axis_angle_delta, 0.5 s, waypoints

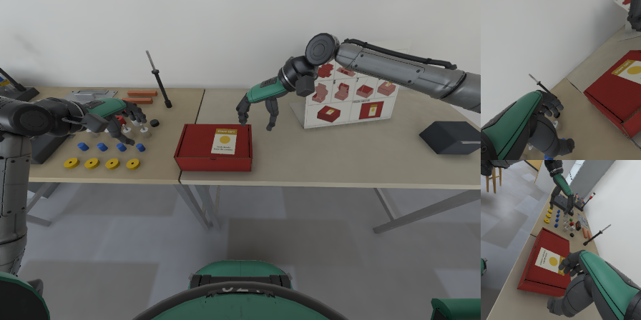R 504 -46 969, -1 3 -100, 29 96 3, 60, tips 15 9 124, 21 84 125, 4 84 125, -12 84 121, -28 87 109. L 484 300 963, 26 -5 -97, -95 16 -26, 60, tips 15 -9 124, 21 -84 126, 3 -85 126, -13 -85 122, -27 -87 110. Base. Head 0 45. Camera 139 0 1277, 60 0 -80, 0 -100 0

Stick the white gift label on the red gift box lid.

right position: 1.5 -6.1 0.5; rotation: 0.10 -0.16 -0.98 18.3; gripper: 6.1; thumb: 0.0 0.1 0.0; index: 0.0 0.0 0.0; middle: 0.0 0.0 0.0; ring: 0.0 0.0 0.0
left position: 0.0 0.0 0.0; gripper: 6.0; thumb: 0.0 0.0 0.0; index: 0.0 0.0 0.0; middle: 0.0 0.0 0.0; ring: 0.0 0.0 0.0; little: 0.0 0.0 0.0
base: 0.0 0.0 0.0
